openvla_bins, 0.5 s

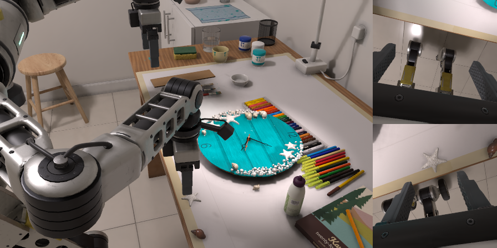R -3 118 733, 1 82 58, 13 57 -81, 64. L -94 -187 871, 1 82 58, 27 56 -79, 110. Camera 589, -1 -82 -58

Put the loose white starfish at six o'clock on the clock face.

124 146 141 128 130 129 71 128 128 128 128 128 128 255
